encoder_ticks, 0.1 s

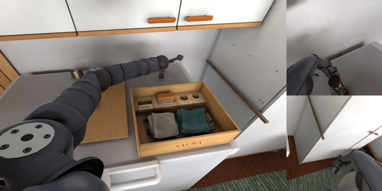R joints 90 80 -68 133 75 -84 54, 436 -296 233, 0 0 -100, 100 0 0, 32, tips 15 23 124, 24 70 125, 6 71 125, -10 40 66, -21 39 60. L joints 69 39 -73 64 24 -61 92, 762 384 56, 36 1 -93, -63 -74 -25, 25, tips 15 -27 124, 24 -66 126, 6 -67 125, -10 -40 63, -21 -39 57. Torso joints 714. Base. Head 37 45. Camera 117 49 544, 56 43 -71, 60 -80 0
3072,2953,1279,3566,2906,1090,2657,32,15,23,124,24,70,125,6,71,125,-10,40,66,-21,39,60,2831,2491,1214,2771,2317,1353,3092,25,15,-27,124,24,-66,126,6,-67,125,-10,-40,63,-21,-39,57,714,0,0,2048,2468,2559

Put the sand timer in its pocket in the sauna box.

3072,2953,1279,3566,2906,1090,2657,33,15,24,124,24,70,125,6,70,125,-10,40,66,-21,39,60,2833,2492,1215,2774,2318,1349,3091,10,16,-40,122,22,-57,124,6,-61,123,-10,-40,60,-20,-39,55,714,0,0,2048,2468,2559
